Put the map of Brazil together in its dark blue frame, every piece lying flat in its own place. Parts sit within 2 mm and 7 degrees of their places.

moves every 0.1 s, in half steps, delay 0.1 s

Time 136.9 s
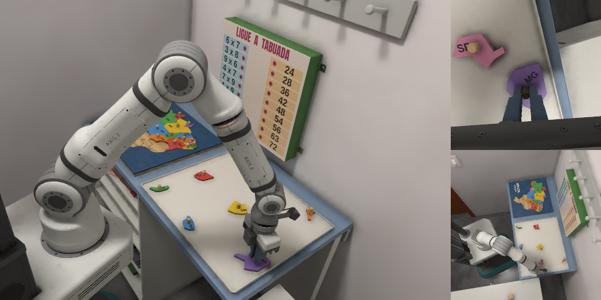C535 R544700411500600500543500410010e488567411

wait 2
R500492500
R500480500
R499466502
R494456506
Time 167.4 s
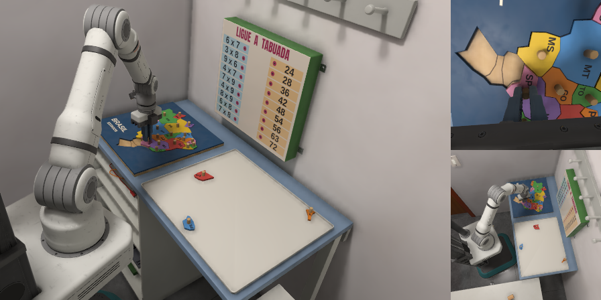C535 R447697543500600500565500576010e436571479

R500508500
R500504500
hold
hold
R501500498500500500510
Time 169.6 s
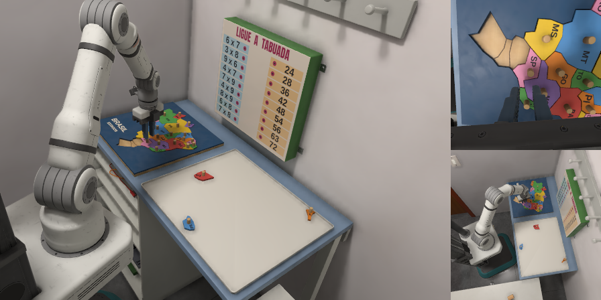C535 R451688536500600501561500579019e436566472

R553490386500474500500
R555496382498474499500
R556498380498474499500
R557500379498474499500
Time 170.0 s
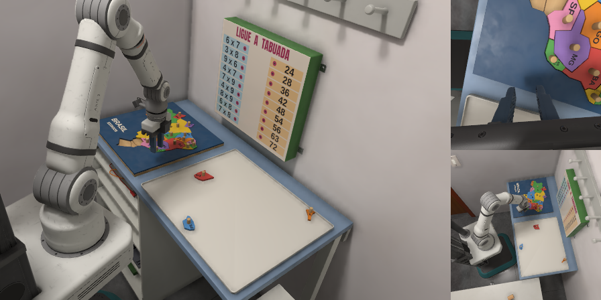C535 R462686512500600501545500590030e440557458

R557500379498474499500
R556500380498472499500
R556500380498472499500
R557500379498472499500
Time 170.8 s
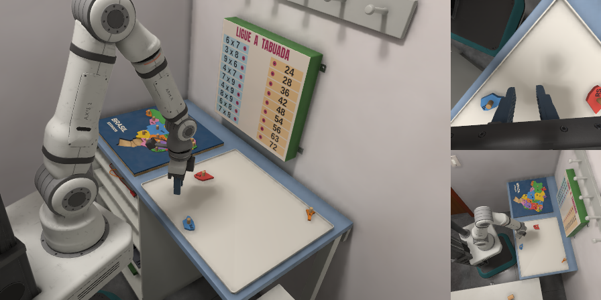C535 R487687460500600501506499600030e448549432

R543520409498478499500
R533520436498486499500
R520516463498492499500
R510510485
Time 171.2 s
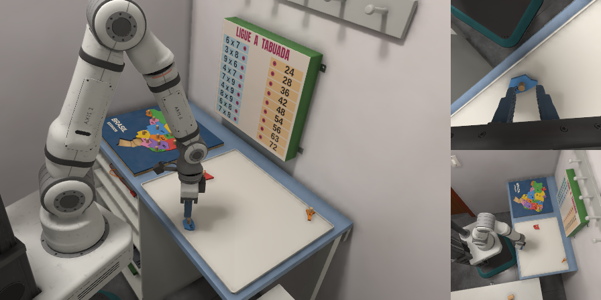C535 R495692443500600501493499600030e455550426

R503504495
hold
hold
hold
R501512503
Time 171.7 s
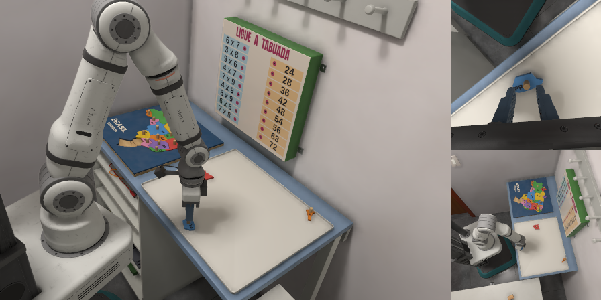C535 R496693442500600500492500600030e457551425

R501526503
R500532500
R498532499500500500470
R498522499
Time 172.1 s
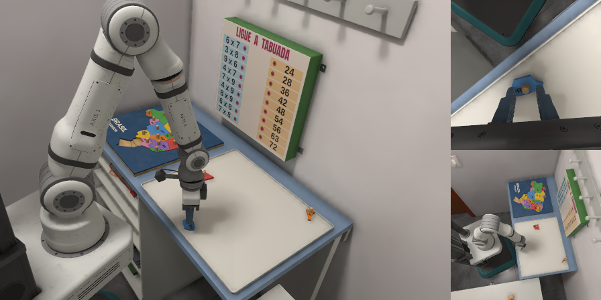C535 R496697442500600500492500600030e462553427

R500510500
R500502500
hold
hold
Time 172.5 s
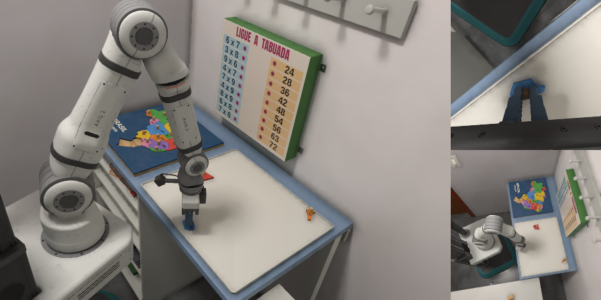C535 R496700442500600500492500600010e465555429

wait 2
R500492500
R500480500
R499466502
R497456505500504500500
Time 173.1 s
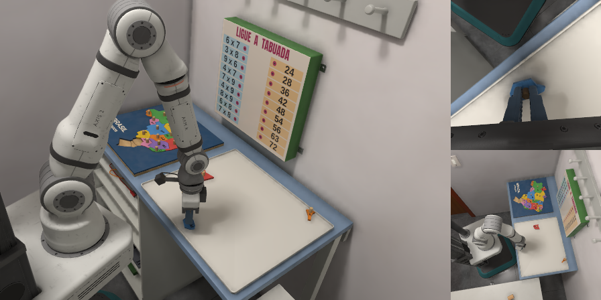C535 R496698442500600500492500600010e463554428

R488450521500518500500
R477452542500534500500
R463462568500554500500
R451476590500572500500
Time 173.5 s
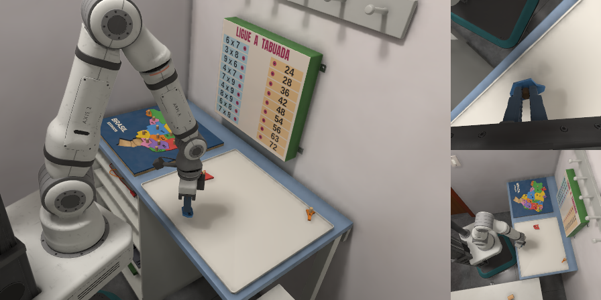C535 R493688447500600500505500600010e451549425

R444488602502584501500
R442496607502588501500
R439500608502588501500
R440502611502588501500
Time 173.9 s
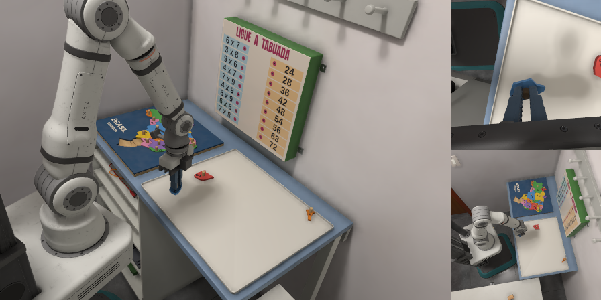C535 R482685467501600499559500581010e444548432

R440502611502588501500
R441502609502588501500
R441502609502590501500
R441502609502590501500
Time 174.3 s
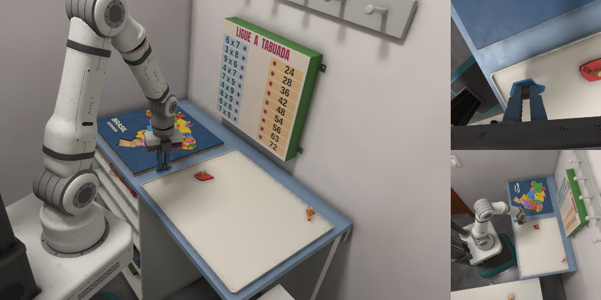C535 R469685491501600499596499529010e441551443

R440500611502588501500
R438502610502588501500
R440504611502588501500
R442508610502588501500
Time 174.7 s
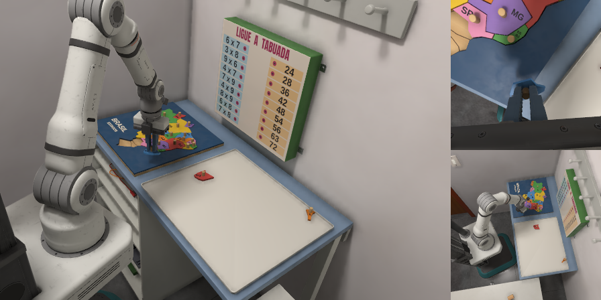C535 R455685514500600499593499464010e437556456

R443514608502586501500
R444518602502582501500
R455520583503568499500
R468520558503548499500
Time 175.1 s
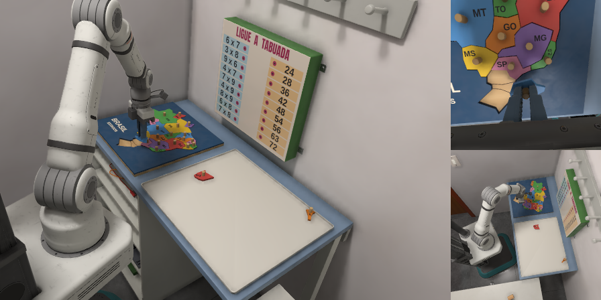C535 R443687536500600499555499416010e433564470

R483514532502528501500
R494510515502512501500
hold
hold
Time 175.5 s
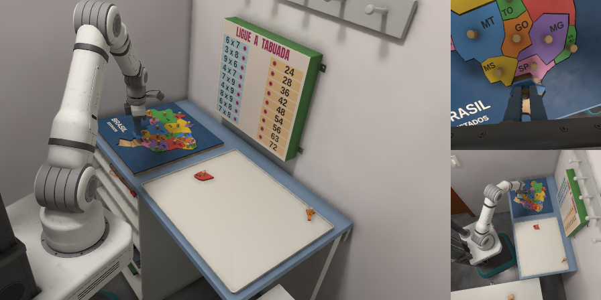C535 R438690545500600500533500406010e431568476

hold
R500508500
R500516500
R500522500
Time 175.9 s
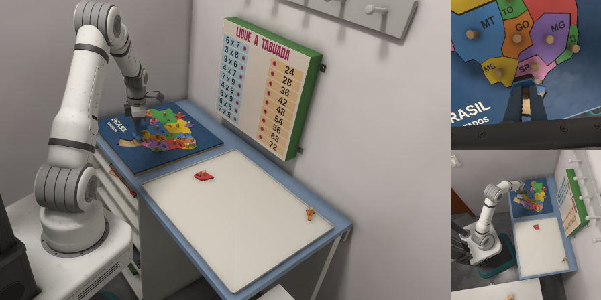C535 R438692545500600500533500406010e431569477

R500524500
R498524499
R498520499
R500512500
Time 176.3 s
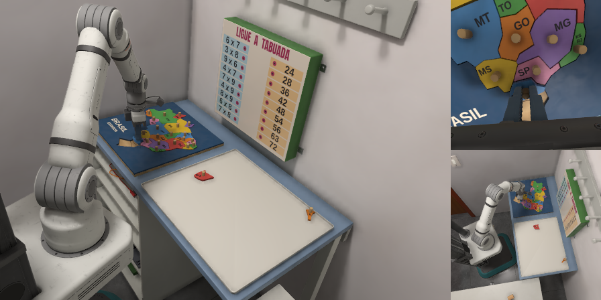C535 R438697545500600500533500406010e431571480

R500508500
hold
hold
R500502500500500500510
R501502498500500500509
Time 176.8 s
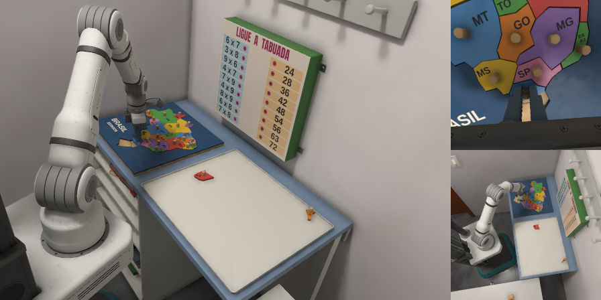C535 R438698545500600500533500406010e431572481

hold
R500500500
hold
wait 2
R500492500
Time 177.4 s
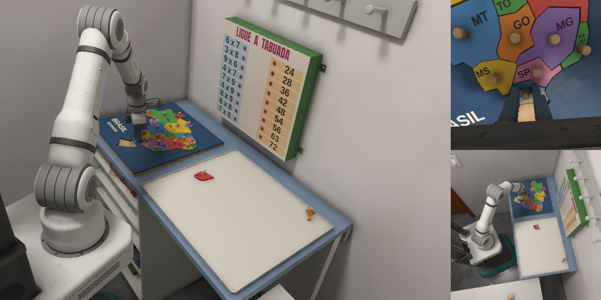C535 R438698545500600500533500406019e431572481

R500484500
R501474498
R506466497
R525460488500496500500
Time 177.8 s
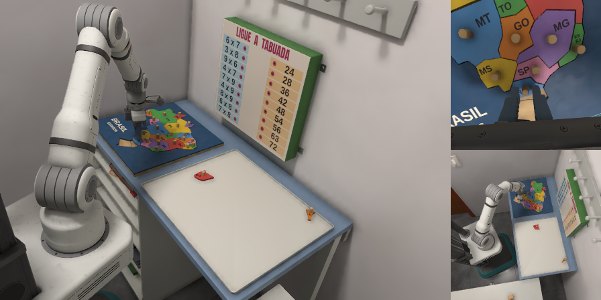C535 R438694545500600500533500406019e431571479

R545462477500494500511
R571470461500490500500
R593480451500486500500
R607490442500484500500
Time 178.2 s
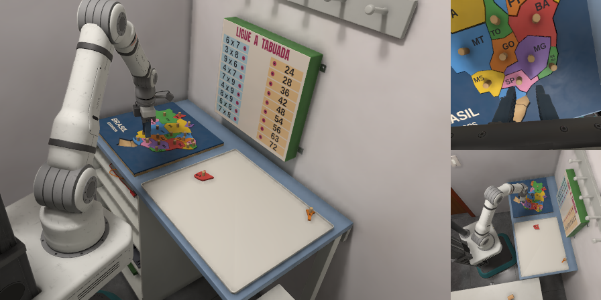C535 R450687538500600501539501408030e435566472

R612496441498482499500
R612500441498482499500
R612500441500482500500
R612500441500482500500
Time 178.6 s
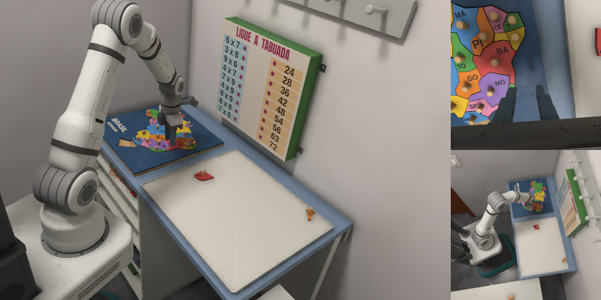C535 R474686526499600501550501414030e446563465

R612500441498484499500
R612500441498484499500
R612500441499482497500
R612500441499482497500
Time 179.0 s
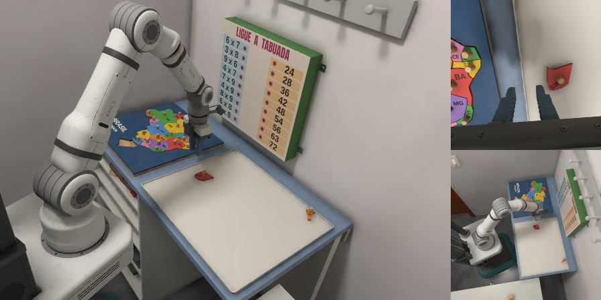C535 R498686513499600501561501421030e457563460

R612500441498482499500
R612500441500482500500
R612500441500484500500
R612500441499484497500
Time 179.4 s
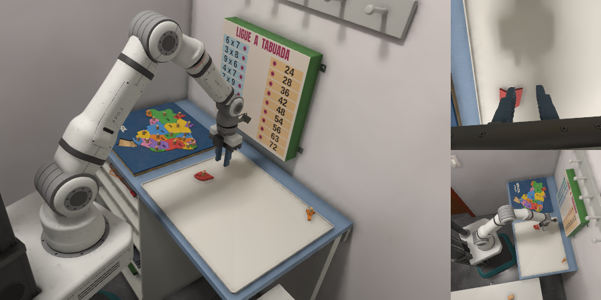C535 R523686500499600501571501430030e469566454

R613500443499482497500
R613500443498482499500
R612500441500484500500
R612500441500484500500
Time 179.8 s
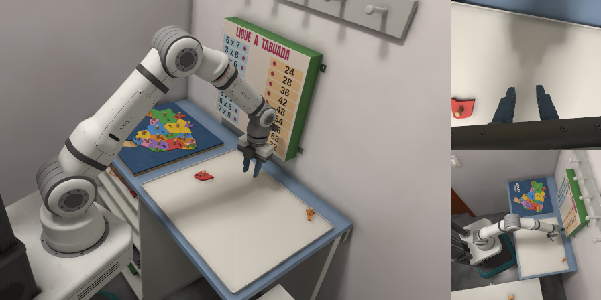C535 R547686488499600500579501439030e482572449

R612500441499482497500
R612504441499482497500
R612506441500484500500
R610512441500484500500
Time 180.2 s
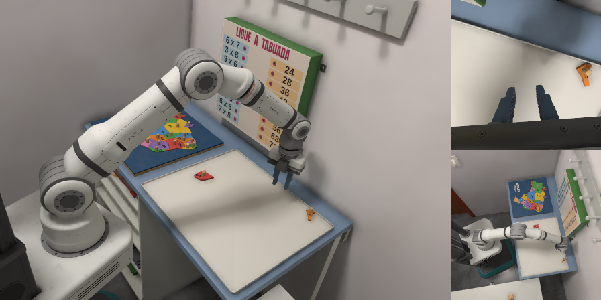C535 R571687475500600501587501450030e495582443

R602518446499484497500
R583520456499488497500
R560518469500492500500
R534514484500494500500
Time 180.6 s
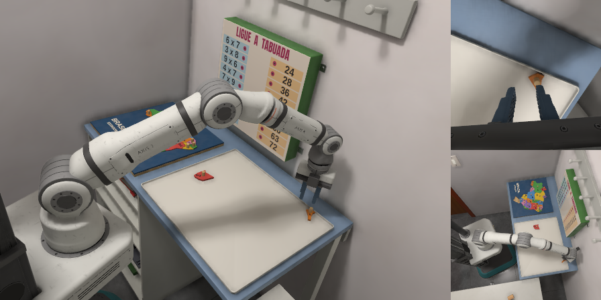C535 R591690464500600500591501459030e508597438

R515508494
R503502499
hold
hold
R500500500
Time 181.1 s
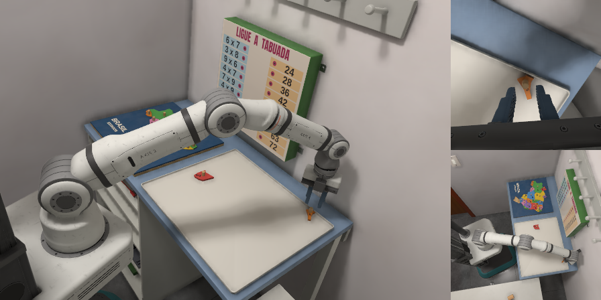C535 R594692463500600500592501461030e511602437

R500502500
R500512500
R499524502500502500500
R499532502
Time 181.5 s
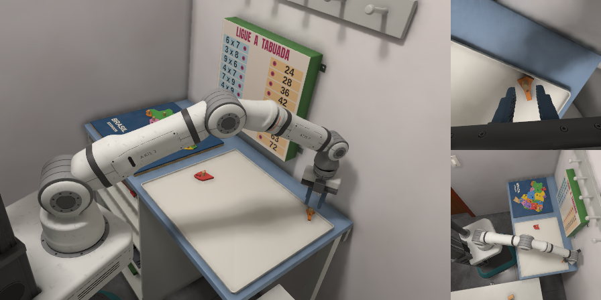C535 R594694463500600500592501461030e511602438

R499532502500500500470
R500522500
R500510500
hold
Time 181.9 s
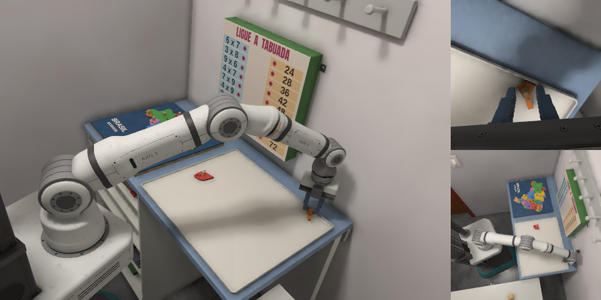C535 R594700463499600500592501461026e512605438

hold
hold
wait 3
R500492500
R500480500
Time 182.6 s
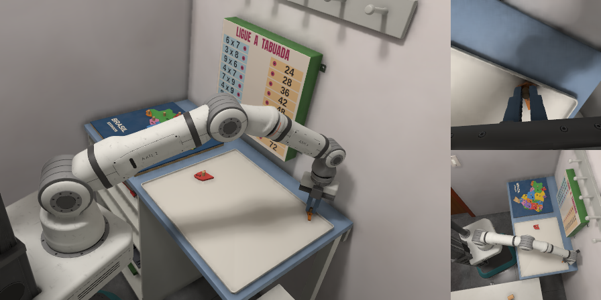C535 R594700463500600500592501461010e512606438

R498466499
R494456503501504498500
R476452510500512500500
R454452521500520500500
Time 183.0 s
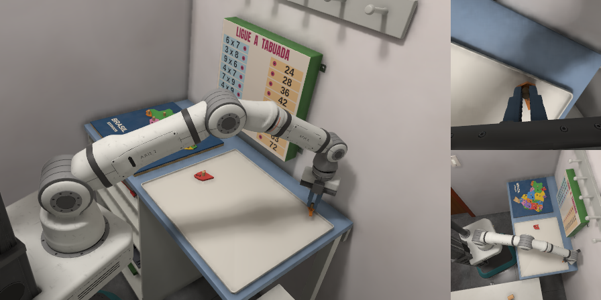C535 R594693464500600501591500460010e510602438

R426462535500530500500
R404474546500540500500
R390488552499548502500
R384496553499550502500
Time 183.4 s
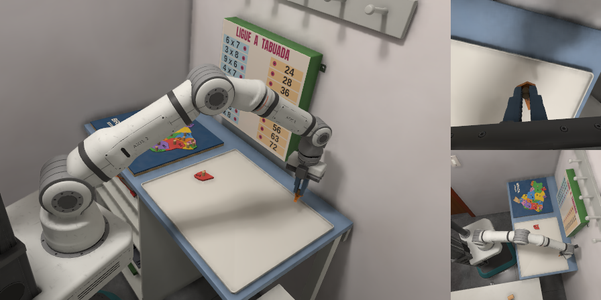C535 R579686470501600501581500441010e500587440

R384498553500550500500
R384498553502550501500
R384498553502550501500
R386500554500550500500
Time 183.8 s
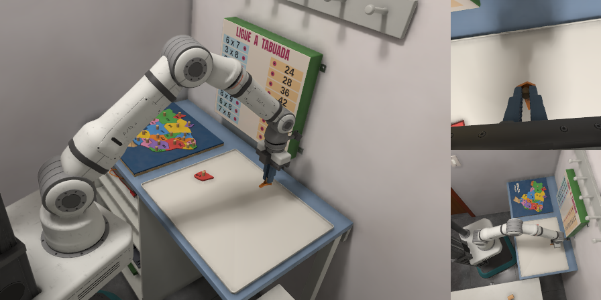C535 R555685482501600500553500415010e486574445

R386500554499550502500
R386500554501550503500
R386498554502550501500
R386498554502550501500
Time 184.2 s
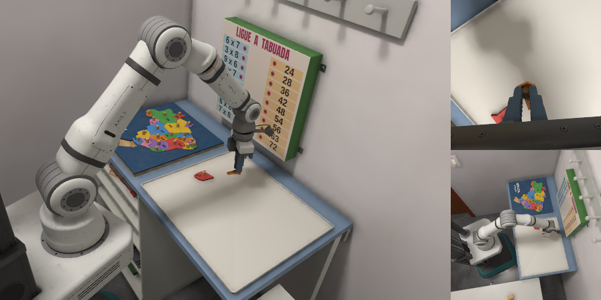C535 R530685493500600500519500402010e474566450

R384500553502550501500
R386500554502550501500
R386498554500552500500
R386500554499552502500
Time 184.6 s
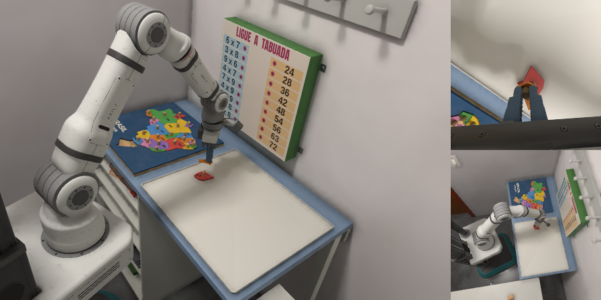C535 R505685505501600500482500402010e461562454

R386500554501550503500
R386500554502550501500
R386500554502550501500
R386500554502550501500
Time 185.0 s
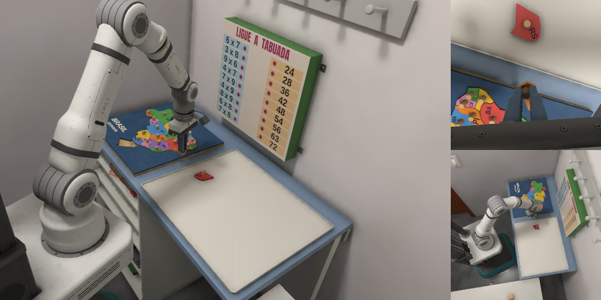C535 R480685516500600500447500415010e449560459

R386502554502552501500
R386506554502552501500
R391512554502550501500
R397516551502546501500
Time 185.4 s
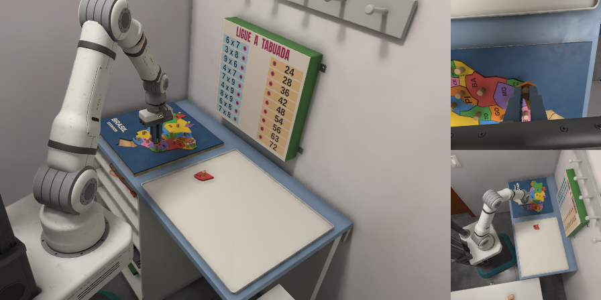C535 R456686528500600500420501441010e438561465

R415516543502538501500
R438518530501528503500
R465514518501516503500
R487510507
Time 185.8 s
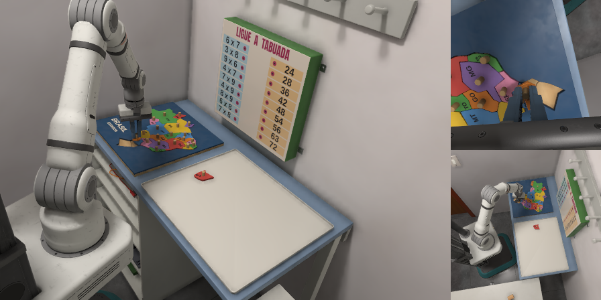C535 R437689537500600500406500465010e430564471

hold
hold
hold
hold
R500506500
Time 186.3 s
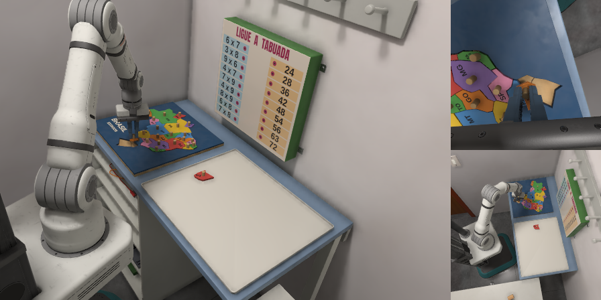C535 R435691538499600501405500468010e430565473

R500514500
R499522497
R499526497
R500524500
